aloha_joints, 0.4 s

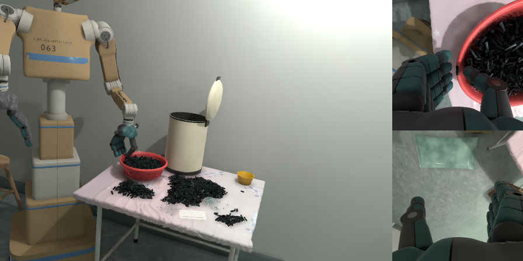R joints 52 13 52 15 -102 -83, 661 -242 1044, 0 0 -100, 0 100 0, 156, tips 0 -96 181, 43 93 184, 14 93 184, -14 93 184, -43 93 184. L joints -20 17 102 19 -84 -142, 235 357 789, -4 -3 -100, 76 65 -5, 25, tips 0 27 180, 43 -24 183, 14 -24 183, -14 -24 183, -43 -24 183. Torso joints 714. Camera 1938 -162 1472, -83 48 -27, 47 87 13
[-0.344, 0.294, 1.773, 0.323, -1.473, -2.476, 0.16, 0.000, 0.027, 0.180, 0.043, -0.024, 0.183, 0.014, -0.024, 0.183, -0.014, -0.024, 0.183, -0.043, -0.024, 0.183, 0.901, 0.225, 0.913, 0.257, -1.788, -1.453, 1.00, 0.000, -0.096, 0.181, 0.043, 0.093, 0.184, 0.014, 0.093, 0.184, -0.014, 0.093, 0.184, -0.043, 0.093, 0.184, 0.714]

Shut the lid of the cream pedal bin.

[-0.345, 0.294, 1.773, 0.324, -1.473, -2.476, 0.09, 0.000, 0.021, 0.180, 0.043, -0.018, 0.183, 0.014, -0.018, 0.183, -0.014, -0.018, 0.183, -0.043, -0.018, 0.183, 0.901, 0.225, 0.914, 0.257, -1.789, -1.453, 1.00, 0.000, -0.096, 0.181, 0.043, 0.093, 0.184, 0.014, 0.093, 0.184, -0.014, 0.093, 0.184, -0.043, 0.093, 0.184, 0.714]
